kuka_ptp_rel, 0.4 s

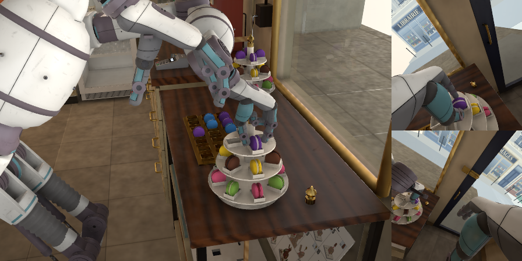R joints 56 80 23 114 86 -107 20, 503 -547 1302, -1 0 -100, 100 1 -1, 119, tips 21 -14 152, 30 130 154, 6 130 155. L joints 127 -3 -92 88 63 -97 103, 691 -285 1061, 0 0 -100, -97 -24 0, 16, tips 21 -32 154, 23 -83 155, 9 -54 84. Torso joints 428. Base. Camera 532 -1166 1563, 0 88 -47, 100 -2 -4

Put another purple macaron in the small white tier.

R: PTP_REL {A1 0.22, A2 0.54, A3 -0.53, A4 0.08, A5 0.34, A6 0.45, A7 0.29}
L: PTP_REL {A1 3.36, A2 6.00, A3 2.31, A4 6.25, A5 2.44, A6 2.41, A7 -6.85}
L: GRIP(14.1)
L: SET_middle({middle_x 0.0, middle_y 1.1, middle_z 3.5})
